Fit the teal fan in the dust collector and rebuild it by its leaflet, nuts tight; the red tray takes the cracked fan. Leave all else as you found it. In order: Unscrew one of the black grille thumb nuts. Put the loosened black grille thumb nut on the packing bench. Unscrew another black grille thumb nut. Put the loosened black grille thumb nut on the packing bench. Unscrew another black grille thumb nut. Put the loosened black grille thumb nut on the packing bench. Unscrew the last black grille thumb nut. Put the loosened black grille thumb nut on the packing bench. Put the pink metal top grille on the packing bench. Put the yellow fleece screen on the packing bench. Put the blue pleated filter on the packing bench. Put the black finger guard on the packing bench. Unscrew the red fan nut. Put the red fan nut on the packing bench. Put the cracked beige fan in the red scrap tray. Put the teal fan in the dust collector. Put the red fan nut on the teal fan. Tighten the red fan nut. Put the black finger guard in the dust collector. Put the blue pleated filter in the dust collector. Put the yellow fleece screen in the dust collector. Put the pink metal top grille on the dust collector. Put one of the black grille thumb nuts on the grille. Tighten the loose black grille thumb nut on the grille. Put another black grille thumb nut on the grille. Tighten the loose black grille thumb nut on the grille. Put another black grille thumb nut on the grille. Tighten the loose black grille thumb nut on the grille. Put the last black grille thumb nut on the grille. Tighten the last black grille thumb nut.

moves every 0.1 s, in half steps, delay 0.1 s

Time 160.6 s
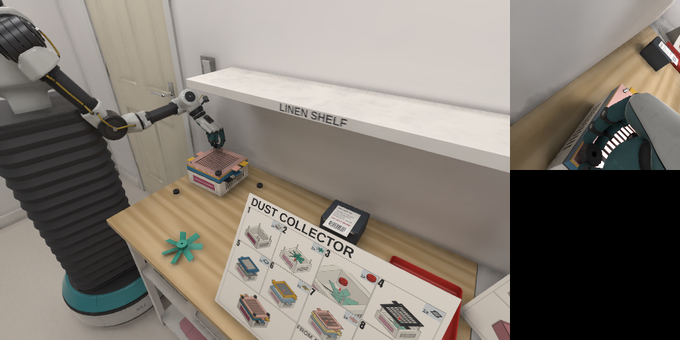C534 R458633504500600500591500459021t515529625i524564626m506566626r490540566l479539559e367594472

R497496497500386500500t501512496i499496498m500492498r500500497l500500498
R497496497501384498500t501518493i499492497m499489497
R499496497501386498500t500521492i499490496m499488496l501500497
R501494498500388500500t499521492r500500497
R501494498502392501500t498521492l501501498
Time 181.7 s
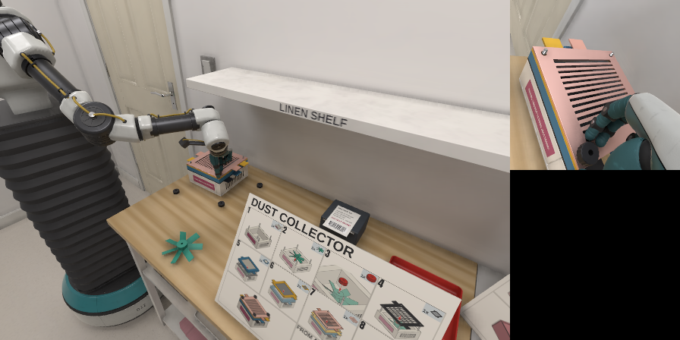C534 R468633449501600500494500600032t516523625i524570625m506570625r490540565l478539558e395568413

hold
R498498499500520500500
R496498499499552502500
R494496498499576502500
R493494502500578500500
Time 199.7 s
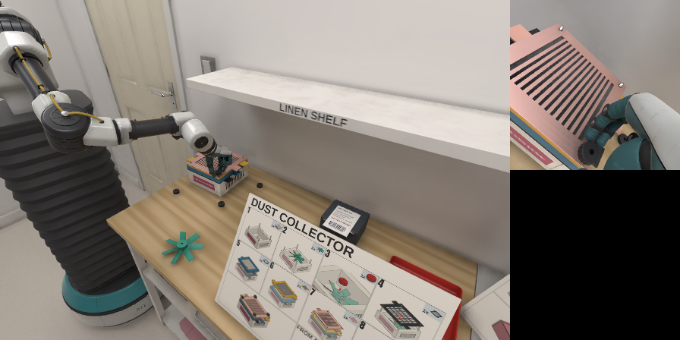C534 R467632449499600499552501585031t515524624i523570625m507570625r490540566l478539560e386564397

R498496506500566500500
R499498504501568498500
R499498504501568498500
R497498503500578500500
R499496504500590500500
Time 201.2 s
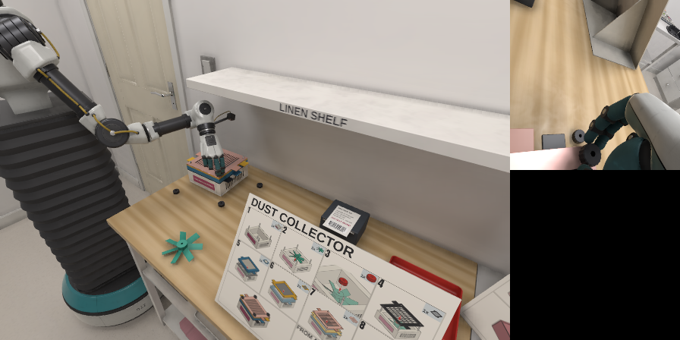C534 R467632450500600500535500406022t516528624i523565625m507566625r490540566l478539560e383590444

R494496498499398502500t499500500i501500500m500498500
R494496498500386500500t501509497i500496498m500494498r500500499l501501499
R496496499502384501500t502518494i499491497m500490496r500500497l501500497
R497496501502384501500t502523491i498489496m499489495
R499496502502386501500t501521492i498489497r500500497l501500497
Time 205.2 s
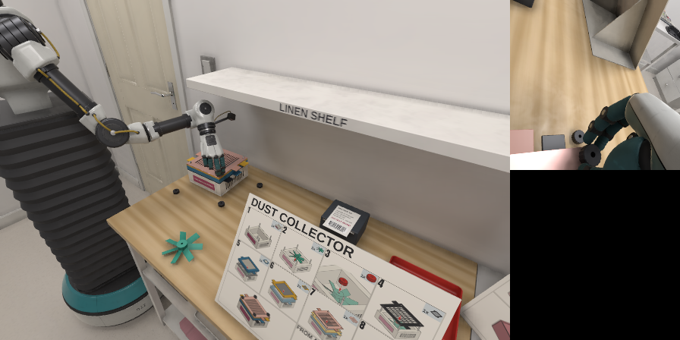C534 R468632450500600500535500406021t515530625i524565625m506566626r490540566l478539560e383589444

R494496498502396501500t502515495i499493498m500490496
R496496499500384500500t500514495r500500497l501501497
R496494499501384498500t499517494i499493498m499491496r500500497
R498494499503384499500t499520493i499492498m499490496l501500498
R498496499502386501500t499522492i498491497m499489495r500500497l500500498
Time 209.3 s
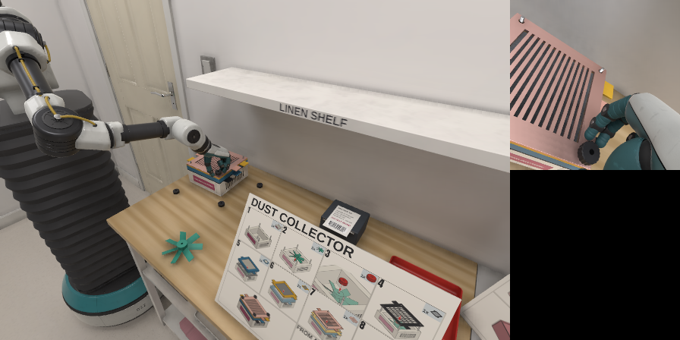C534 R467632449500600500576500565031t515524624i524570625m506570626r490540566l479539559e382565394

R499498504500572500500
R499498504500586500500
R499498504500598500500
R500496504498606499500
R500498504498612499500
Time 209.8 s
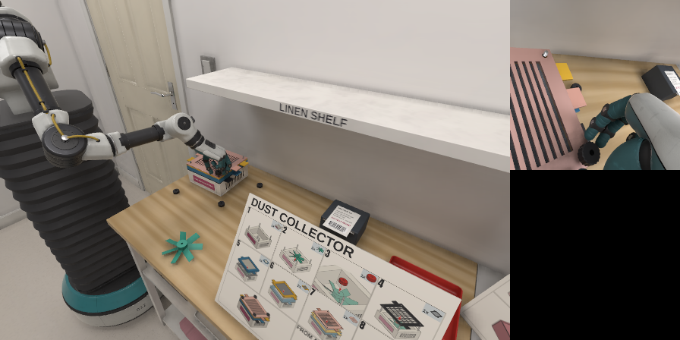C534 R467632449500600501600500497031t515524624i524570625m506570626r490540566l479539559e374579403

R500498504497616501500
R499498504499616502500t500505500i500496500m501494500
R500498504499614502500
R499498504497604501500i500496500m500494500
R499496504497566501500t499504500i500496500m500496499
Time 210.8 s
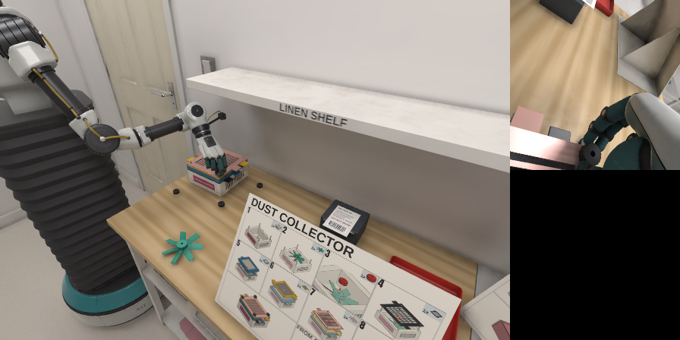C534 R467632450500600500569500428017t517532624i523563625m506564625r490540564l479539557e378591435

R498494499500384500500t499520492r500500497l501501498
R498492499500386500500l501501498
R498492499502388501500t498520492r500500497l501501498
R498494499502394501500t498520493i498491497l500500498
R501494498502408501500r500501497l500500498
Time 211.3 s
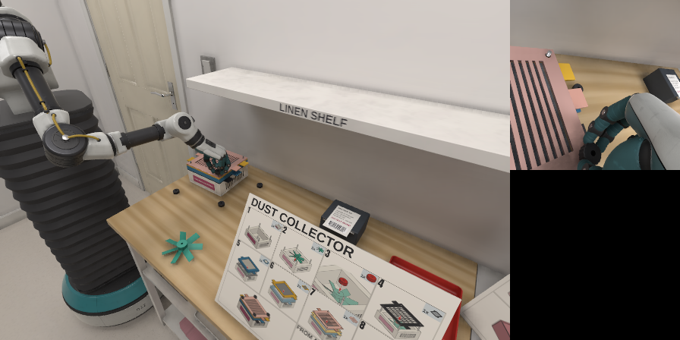C534 R467632450500600499598501519016t517532623i524563625m505563625r490540560l479540554e375579403

R501494498502424501500
R501496498502432501500r500501498l500501498
R501496498502434501500
R503494499500436500500t499520493r499501498
R503494499500436500500
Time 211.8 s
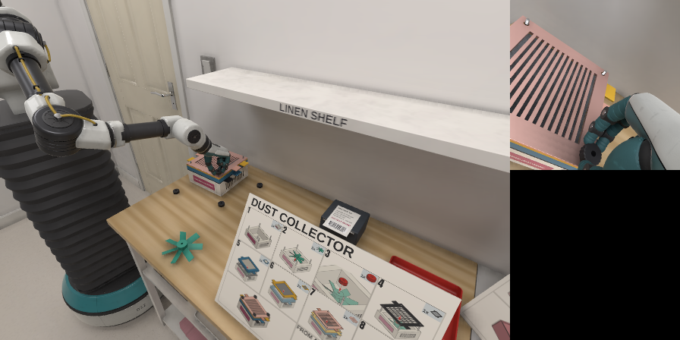C534 R467632449500600500565500576016t516532623i523563624m505563625r491541557l479541552e382564394

R503494499500436500500
R503494499502428501500
R503494499502420501500
R502492501502424501500
R499492502499452502500t498519493i499490497r500501500
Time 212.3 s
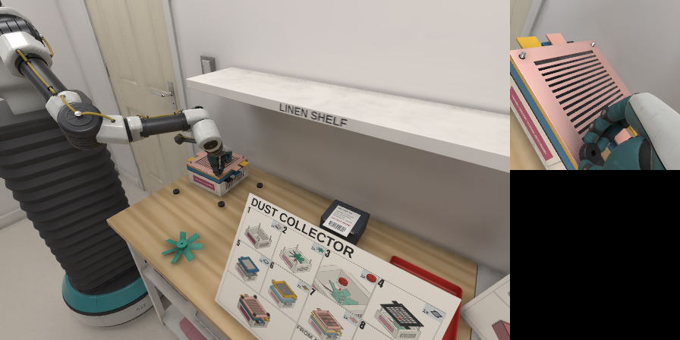C534 R467632449501600500508500600016t516533623i523564625m505564625r490542556l478541551e391566404

R499492502499480502500
hold
hold
hold
R499480502
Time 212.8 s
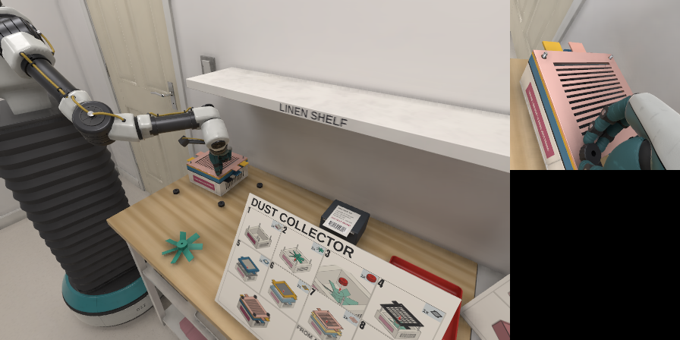C534 R467631449500600500493500600016t516532623i524563624m505564625r490543556l478541551e395567412

R499466502500504500500
R498468499496520500500t498516494i499493498m501489496l500501499
R496480499491538501500t498512496i499495499m501491497r500501499
R495490496489556500500
R493492495487568500500
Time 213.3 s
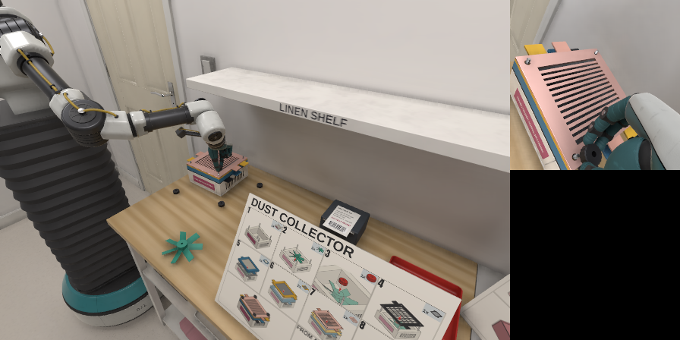C534 R468626449499600496511504599017t513531623i523562625m507565626r490543556l478542551e393564405

R490492492485572501500t501514495i499495498m499490495
R489492490487572501500t502518494i499494498m499488495
R484494481487570500500t503521493i499493497m499487494
R478494473487570500500
R474492467489562500500t503522492i499491497m500485494
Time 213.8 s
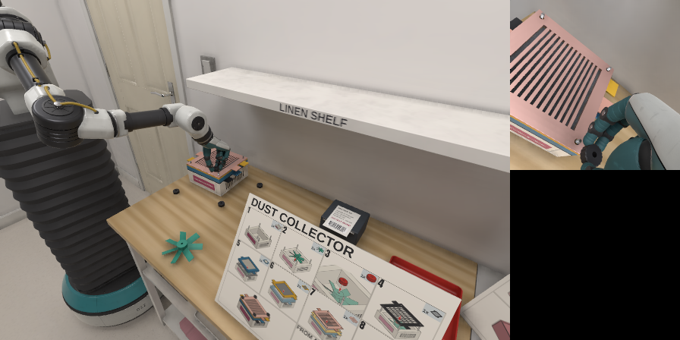C534 R465625444493599486567515573016t513532623i523562624m506564625r490543555l478542550e386558393

R474494467491550501500
R479496477493534502500
hold
R496496499t503519494i498493498m499487495
Rt502515496i498495499m499489496
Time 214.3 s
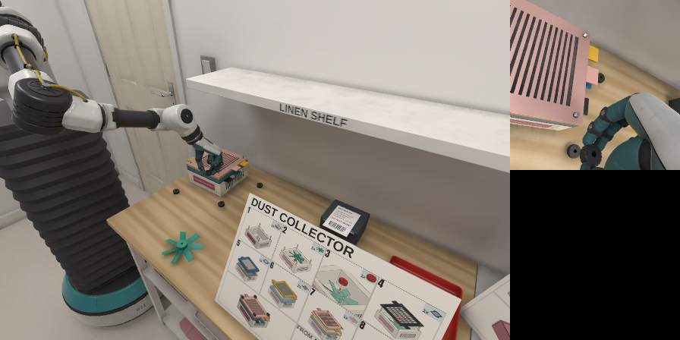C534 R460625438487598483586519547016t513532623i524561624m507564626r490543555l478542550e386546386

hold
hold
Rt502516495
hold
R500498500
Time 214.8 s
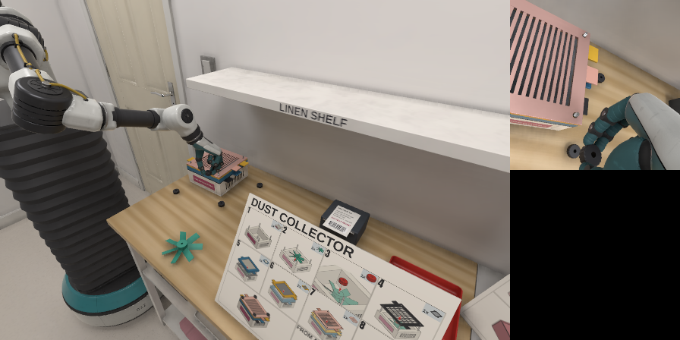C534 R460625438487598483586519548017t514531624i523562625m506564626r490543555l478542550e386545386

hold
hold
hold
B498502501
B491508502
B482517503
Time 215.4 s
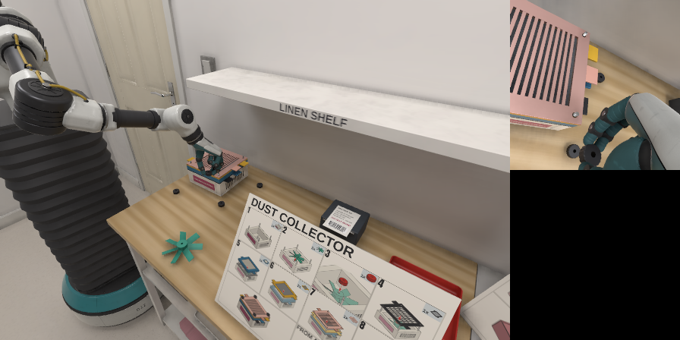C534 R460625438487598483586520548017t515531624i523562625m506564626r490543555l478542550e386546386

B473526505
B466532506
R487488499 B461536507
B459538507
B460538507
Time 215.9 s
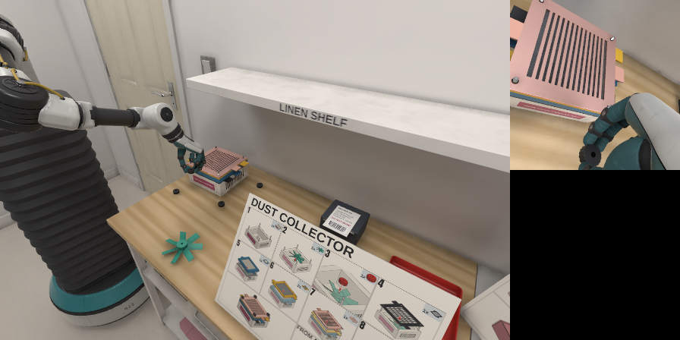C534 R441625442488598483585519549017t515531624i523562625m506564626r490543555l478542550e368545388

B463535507
B469530506
B476523504
B485514502
hold
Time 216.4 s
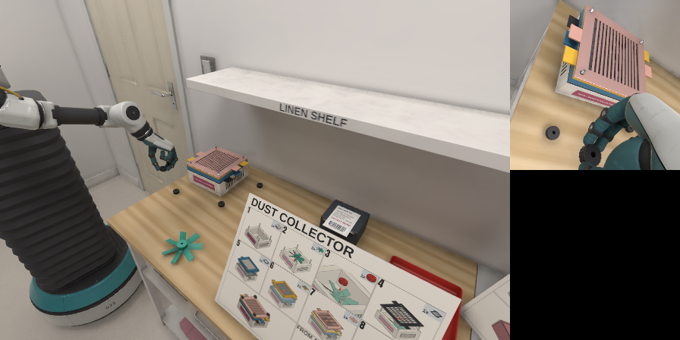C534 R416624445488598483584519551017t515531624i523562625m506564626r490543555l478542550e345547391

hold
hold
hold
hold
hold
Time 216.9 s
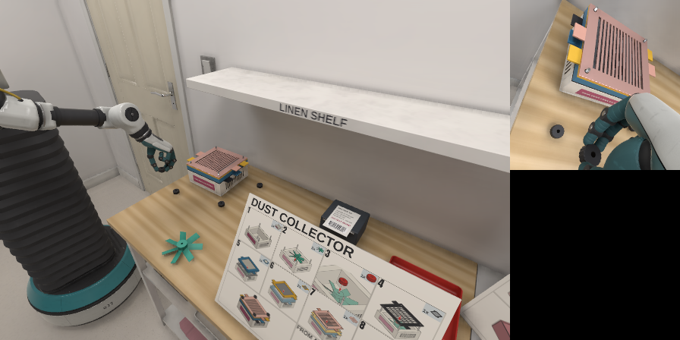C534 R416625446487598483584520551017t515531624i523562625m506564626r490543555l478542550e343546391

hold
hold
hold
hold
R494518489504514495500
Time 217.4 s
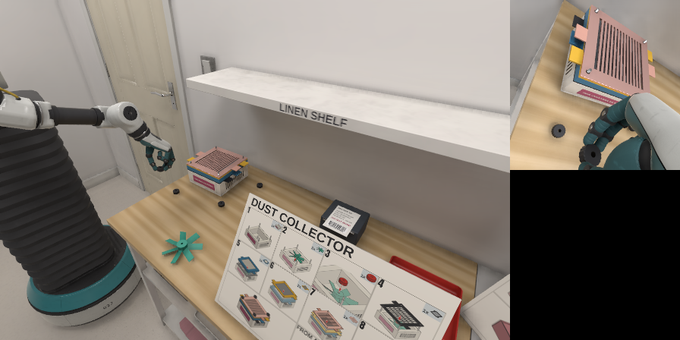C534 R415625446488598483584519551017t515531624i523562625m506564626r490543555l478542550e343546390

R487544475506528490500
R480570459510542487500t501517495i499493498
R479582452513552484500
R478584449514552482500t501519493i499492497m500488495
R479580457513548484500t502522492i499490497m499487495
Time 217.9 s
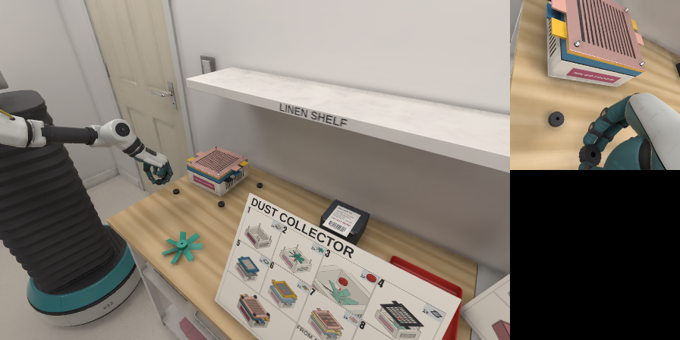C534 R413638439493599492596509527017t515531624i523562625m506564626r490543555l478542550e333557389

R486568472509532489500t502523491i499490496m499486494
R492556488502516494500
R497542497501506498500t501519493i498491497m500488495
R499528502t500511497i499495499m500492497
R501514503t500504499i500498500m500497499
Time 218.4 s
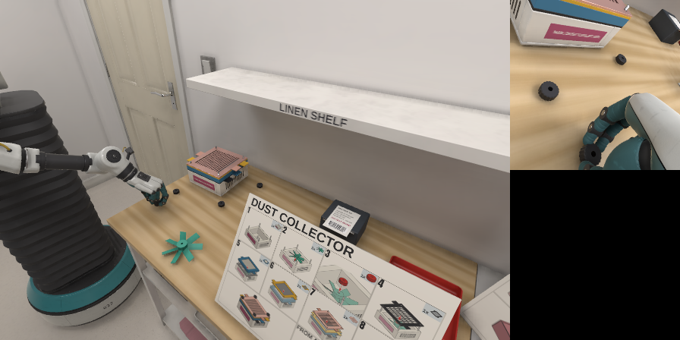C534 R410655432500600500600500503016t515532624i524562624m506563626r490543555l478542550e320575395

R499504502498500499500t500499500i500501500m500501500
Rt500499500m500502500
Rt500501500m500501500
Rt500499500i500502500m500502500
Rt500498500i500503500m500502500
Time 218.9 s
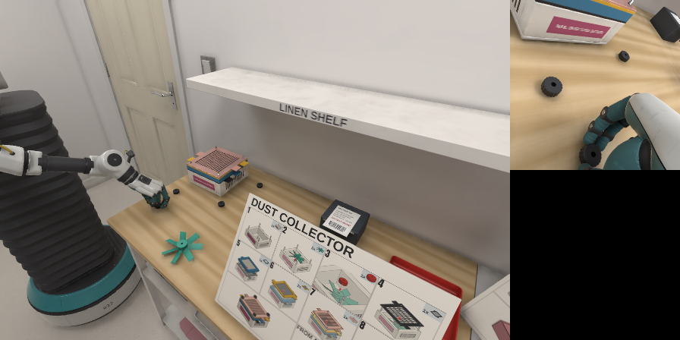C534 R410657432500600500600500503020t515529624i524564625m506566626r490543555l478542550e319577396

Rm500503500
Ri500501500r500499501l500499501
R499496502t500499500r500498504l500498504
Rt500496500i500503500m500502499l501498506
Rm501502499r500498507l501499504
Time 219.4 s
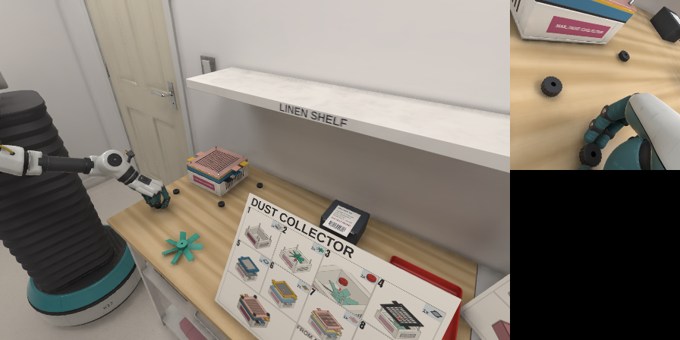C534 R410657432500600500600500503025t515527624i524566625m506569626r490542557l478541552e319577396

Rr500500504l501498503
Rr500500502l501499503
Rt500497500i500503500m500502500r500500502
Rr500500502l500500502
Rl500500502
Rr500500502
hold
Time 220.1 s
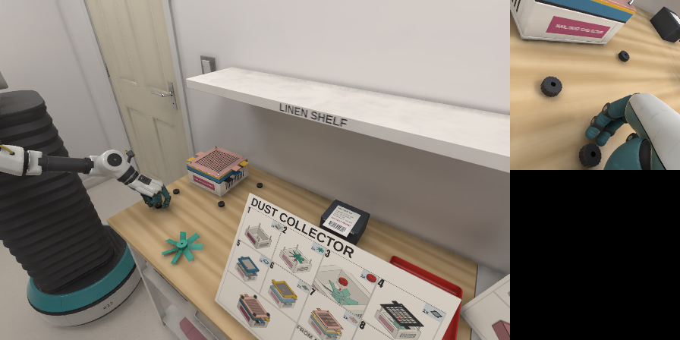C534 R410657432500600500600500503036t515521624i524572625m506572625r490541565l479539559e319577396

hold
R501468503t500498500i500502500m500502500
R502442510497496501500
R508432538480476502500
R511442567461454505500
R515448589449442507500
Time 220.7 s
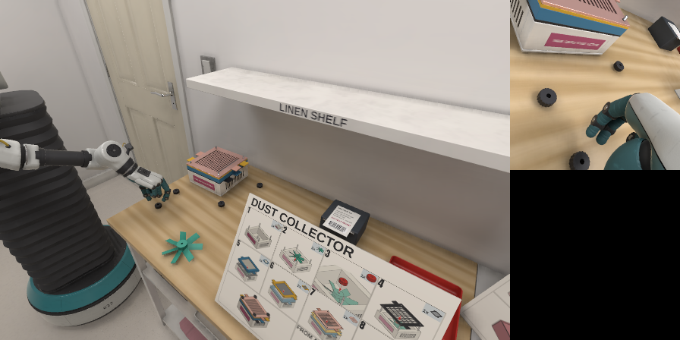C534 R411649434500600494600501509039t514520624i524574625m506574625r490541566l479539560e323572393

R514452595446438510500
R514454595444436509500
R514454595442434508500
R513454594442434508500
R511454592444434509500
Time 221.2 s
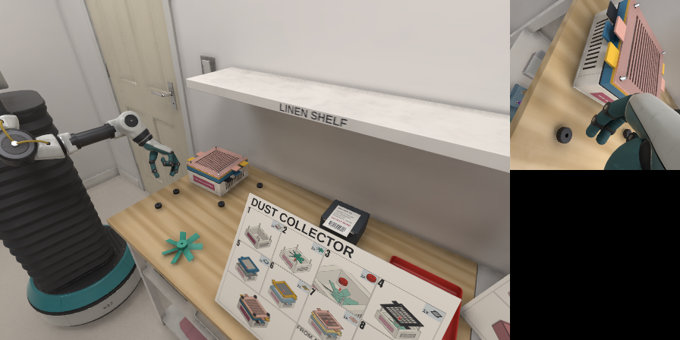C534 R415636455509587451581523555040t514519624i524574625m506574625r490541566l479539560e327590420

R511456592442432508500
R510456589443432506500
R508458584445436507500
R508460575449442507500
R507466561459452505500
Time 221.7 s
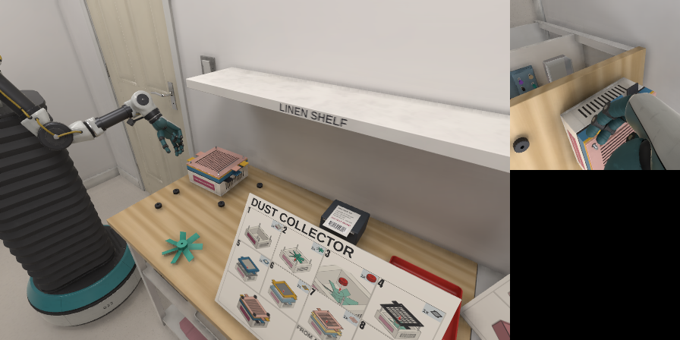C534 R419625476537560429544556570040t514519624i524574625m506574625r490541566l479539560e327595456

R505474545470464505500
R501484524483480504500
hold
R498496499498498499500
hold
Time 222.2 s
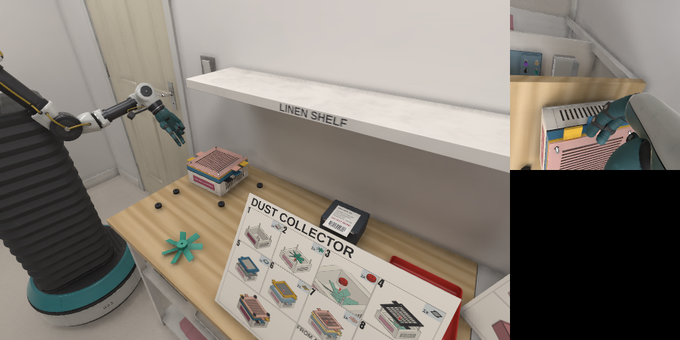C534 R422619488557542430519576562040t514519624i524574625m506574625r490541566l479539560e327593468

hold
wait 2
R496498498
hold
R496496498
hold
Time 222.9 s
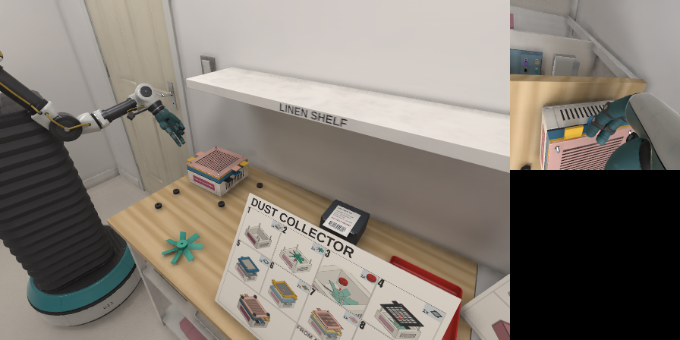C534 R422619487558542430519576562040t514519624i524574625m506574625r490541566l479539560e327594468

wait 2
R497500501
R497512501e502514496
R496528498e502532496
R496546498e500548496
R498552499e502550496
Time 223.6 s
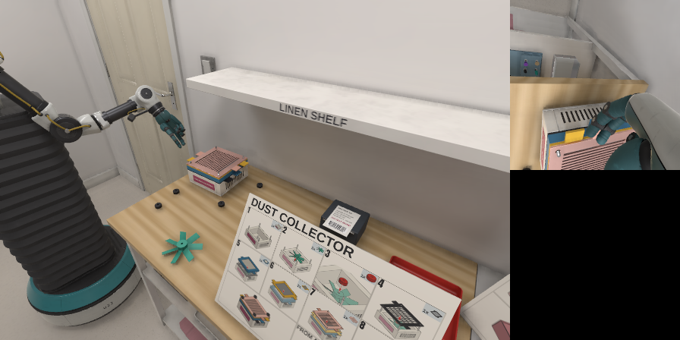C534 R421622487558542430519576562040t514519624i524574625m506574625r490541566l479539560e327596467

R497546501e501548498
R497540501e503546499
R497536501e503546497
R498536499e503546497
R498526499e505546498
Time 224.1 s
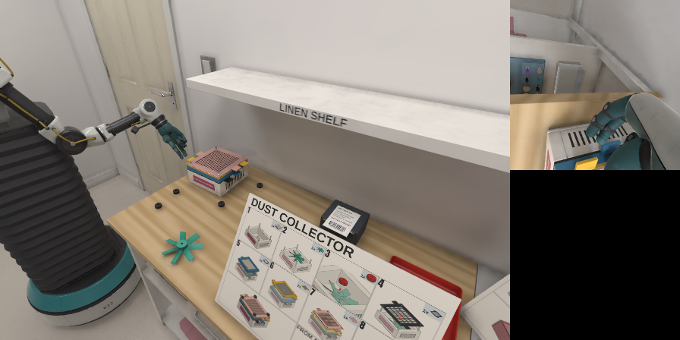C534 R421635487558542430519576562040t514519624i524574625m506574625r490541566l479539560e326609467

Re505530498
hold
hold
hold
hold
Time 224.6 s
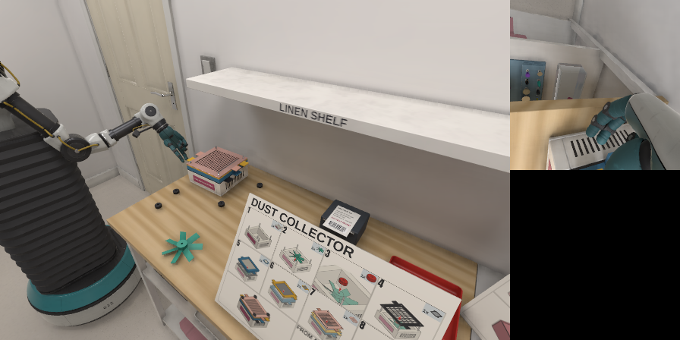C534 R422639487558542430519576562040t514519624i524574625m506574625r490541566l479539560e327615467

hold
R507494509492484508500t501502500m500499500
R516488518483468515500t501508499i500497500m500497499r500500499l500500499
R522486520477460519500t500505500i500496500m500495500r500499500l501500500
R521488517477458519500t500504500l501500500
